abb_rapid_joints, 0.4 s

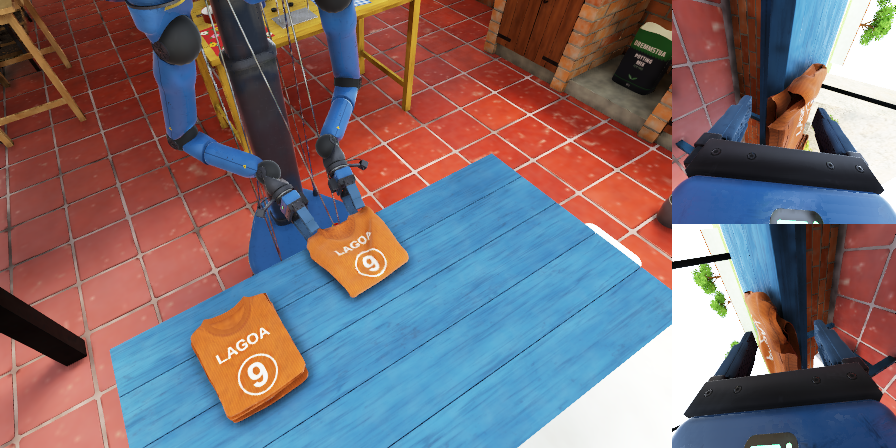R joints -32 -30 119 -45 -33 -40, 424 -102 796, 91 11 -41, -40 -5 -91, 80. L joints -44 -25 116 -52 -44 -31, 428 52 797, 91 -11 -41, 41 -5 91, 86. Torso joints 598. Base. Camera 1063 -324 1676, -56 27 -79, 51 86 -7
T_ROB_R: MoveAbsJ [-32.0,-30.0,119.0,-44.5,-33.2,-39.7], vmax, fine, tool0;
T_ROB_R: g_MoveTo 80.4;
T_ROB_L: MoveAbsJ [-43.6,-24.6,116.4,-51.6,-44.0,-31.0], vmax, fine, tool0;
T_ROB_L: g_MoveTo 85.9;
Set_torso [597.5];
Set_base [0.0,0.0,0.0];

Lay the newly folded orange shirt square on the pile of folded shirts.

T_ROB_R: MoveAbsJ [-29.7,-27.6,117.7,-40.8,-32.5,-44.1], vmax, fine, tool0;
T_ROB_L: MoveAbsJ [-40.8,-22.5,114.9,-49.0,-42.3,-34.3], vmax, fine, tool0;
Set_base [-0.1,0.0,0.0];
